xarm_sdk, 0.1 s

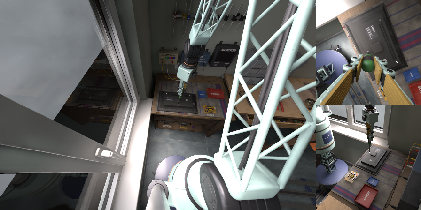R 601 82 249, 0 0 -100, 84 -54 0, 31. Camera 50 217 882, 54 5 -84, 9 -100 0
arm.set_servo_cartesian([600.9, 82.0, 249.1, 179.9, 0.1, 57.2])
arm.set_gripper_position(147)

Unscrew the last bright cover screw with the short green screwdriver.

arm.set_servo_cartesian([602.0, 81.2, 249.1, 179.9, 0.1, 36.2])
arm.set_gripper_position(2)
